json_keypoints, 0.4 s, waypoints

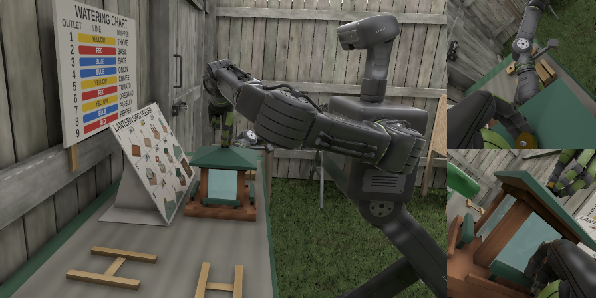R 408 -110 868, 23 53 -81, 33 75 58, 24, tips 16 19 107, 16 75 107, 6 43 74, -10 41 66, -21 39 60. L 419 -7 1032, 1 -1 -100, 6 100 -1, 20, tips 15 -28 124, 24 -64 125, 6 -63 125, -10 -43 56, -22 -42 51. Base. Camera 415 971 1271, 1 -97 -26, -100 -2 4
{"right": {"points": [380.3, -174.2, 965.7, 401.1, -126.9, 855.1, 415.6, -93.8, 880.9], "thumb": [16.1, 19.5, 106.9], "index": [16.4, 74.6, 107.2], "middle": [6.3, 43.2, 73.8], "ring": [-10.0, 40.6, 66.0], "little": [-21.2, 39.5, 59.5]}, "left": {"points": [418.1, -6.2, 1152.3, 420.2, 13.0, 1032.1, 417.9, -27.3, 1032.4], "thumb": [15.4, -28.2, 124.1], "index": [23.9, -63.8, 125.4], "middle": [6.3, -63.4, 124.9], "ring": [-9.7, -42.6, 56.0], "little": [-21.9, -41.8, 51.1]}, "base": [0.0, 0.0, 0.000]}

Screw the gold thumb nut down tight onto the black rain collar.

{"right": {"points": [380.9, -174.2, 956.6, 402.9, -123.1, 849.2, 412.6, -100.7, 865.9], "index": [17.2, 65.2, 106.8], "middle": [6.3, 43.4, 73.5], "little": [-20.9, 39.6, 59.6]}, "left": {"points": [419.3, -6.2, 1151.4, 423.3, 2.0, 1031.3, 416.4, -16.8, 1031.4], "thumb": [11.9, -65.1, 107.1], "index": [20.6, -42.3, 116.7], "middle": [5.8, -48.0, 117.8], "ring": [-9.8, -42.8, 55.9], "little": [-21.5, -41.8, 51.1]}}
